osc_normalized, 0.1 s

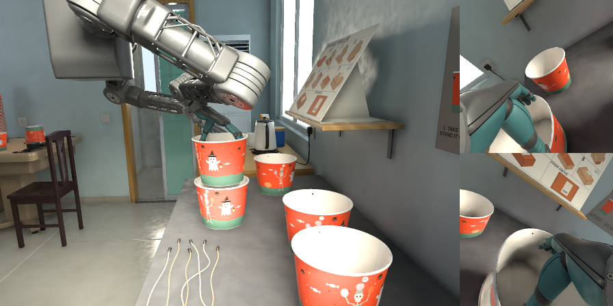R 336 14 256, 1 1 -100, 90 -43 1, 96, tips 15 -21 119, 24 118 119, 5 128 120, -15 125 114. L 412 331 168, 1 1 -100, -100 4 -1, 96, tips 15 13 123, 21 -106 124, 4 -107 125, -13 -107 121. Base. Camera 101 -958 453, 26 94 -21, 96 -27 -2

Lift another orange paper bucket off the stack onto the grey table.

[0.069, -0.007, 0.054, -0.003, 0.000, 0.060, -1.00, 0.000, 0.000, 0.000, 0.000, 0.000, 0.000, 0.000, 0.000, 0.000, 0.000, 0.000, 0.000, -0.039, -0.156, -0.002, 0.003, -0.004, -0.112, -1.00, 0.000, 0.000, 0.000, 0.000, 0.000, 0.000, 0.000, 0.000, 0.000, 0.000, 0.000, 0.000, 0.000, 0.000, 0.000]
